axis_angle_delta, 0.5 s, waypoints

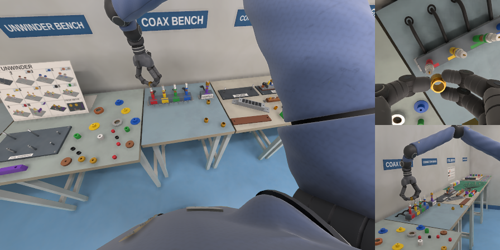R 824 78 147, -5 -8 -100, -50 -86 10, 14, tips 0 -21 158, 15 16 161, -15 16 160. Base. Camera 133 -16 565, 63 -12 -77, -18 -98 0

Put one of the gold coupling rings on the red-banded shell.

position: 1.2 1.0 -1.2; rotation: -0.88 0.37 0.29 0.1; gripper: 0.0; thumb: 0.0 0.5 -0.1; index: 0.0 -0.7 -0.3; middle: 0.0 -0.4 -0.2
base: 0.0 0.0 0.0
